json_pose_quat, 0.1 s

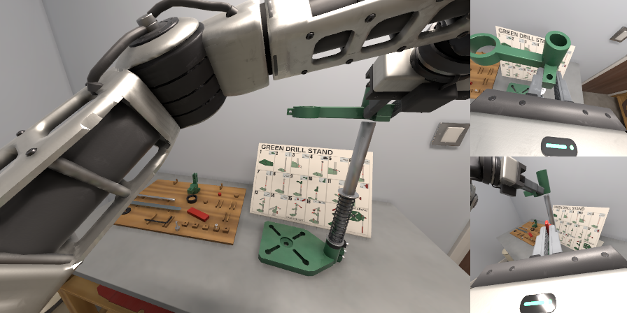R 411 -276 369, 60 80 -3, 80 -60 0, 5. L 512 -100 427, 84 6 -54, 8 -100 0, 22. Base. Head 22 20. Camera 126 35 448, 87 36 -34, 38 -92 0
{"right": {"position": [0.411, -0.276, 0.369], "rotation": [0.311, -0.642, -0.324, -0.622], "gripper": 0.005}, "left": {"position": [0.512, -0.100, 0.427], "rotation": [0.018, -0.875, -0.035, -0.482], "gripper": 0.022}, "base": [0.000, 0.000, 0.000], "head": [0.391, 0.351]}

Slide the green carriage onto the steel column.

{"right": {"rotation": [0.310, -0.641, -0.325, -0.622], "gripper": 0.000}, "left": {"position": [0.511, -0.100, 0.422], "rotation": [0.026, -0.872, -0.035, -0.487], "gripper": 0.000}}
